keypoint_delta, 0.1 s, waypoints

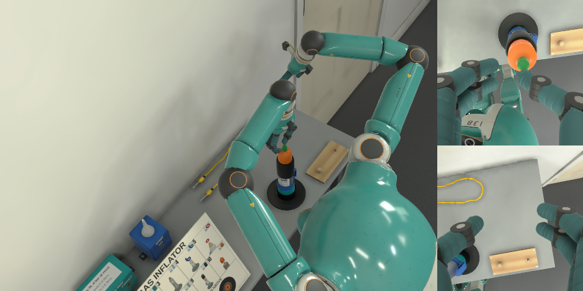R 102 1314 1255, -27 92 28, 72 0 69, 57, tips 0 -38 145, 12 36 146, -12 36 146. L 53 1316 981, -3 100 0, 77 3 64, 19, tips 0 16 143, 12 -20 147, -12 -20 146. Base. Camera 1637, -9 80 60, 99 11 0

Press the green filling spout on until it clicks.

R500500501496501496503501503t500500500i500501500m500501500 L500511502507501503488499487t500513506i500499500m500499500 B500499500
